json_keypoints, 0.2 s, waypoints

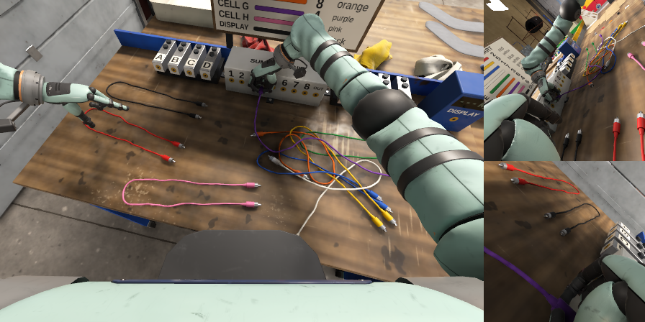R 608 -57 42, -10 1 -100, 17 99 0, 2, tips 16 28 90, 15 47 92, 5 38 53. L 432 321 141, 8 -28 -96, -28 91 -29, 60, tips 13 11 103, 13 -87 104, 5 -37 63. Base. Head 0 57. Camera 114 1 529, 45 0 -89, 0 -100 0
{"right": {"points": [620.0, -58.6, 161.9, 606.5, -67.9, 42.5, 610.3, -45.9, 42.4], "thumb": [15.9, 27.7, 90.1], "index": [15.4, 47.2, 92.0], "middle": [5.2, 38.0, 52.5]}, "left": {"points": [422.3, 354.9, 255.4, 420.8, 357.5, 128.9, 443.5, 284.5, 152.5], "thumb": [12.8, 10.5, 103.2], "index": [12.6, -87.3, 104.4], "middle": [4.9, -36.8, 62.5]}, "base": [0.0, 0.0, 0.000], "head": [0.002, 1.000]}

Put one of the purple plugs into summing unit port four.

{"right": {"points": [603.7, -54.2, 163.7, 590.0, -61.9, 44.3, 593.4, -42.2, 44.3], "thumb": [17.9, 47.0, 77.5], "index": [20.4, 28.0, 76.1]}, "left": {"points": [419.2, 355.5, 256.4, 417.9, 358.0, 129.9, 440.8, 284.9, 153.6], "thumb": [12.7, 10.3, 103.3], "index": [12.5, -89.0, 104.2], "middle": [4.9, -36.8, 62.4]}, "base": [-0.2, 0.2, 0.001], "head": [0.005, 0.995]}
